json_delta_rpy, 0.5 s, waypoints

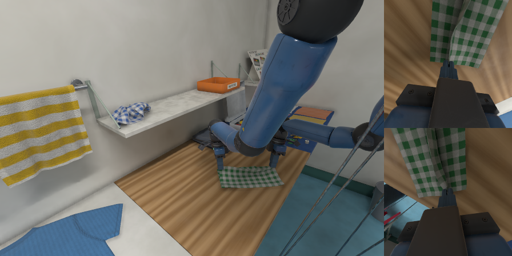R 450 -74 827, -7 16 -98, 96 -25 -11, 2. L 523 187 830, -13 -5 -99, -96 25 11, 2. Base. Camera -195 502 1408, 89 -22 -41, -27 -96 -6

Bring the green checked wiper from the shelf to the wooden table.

{"right": {"position": {"x": 25.1, "y": -6.4, "z": -20.1}, "rotation": {"roll": 0.4, "pitch": 1.5, "yaw": 0.0}, "grip": 0.01}, "left": {"position": {"x": 26.8, "y": -7.0, "z": -23.5}, "rotation": {"roll": 0.5, "pitch": 1.7, "yaw": -0.1}, "grip": 0.00}, "base": {"forward": 0.1, "left": 0.1, "turn_left": 0.0}}
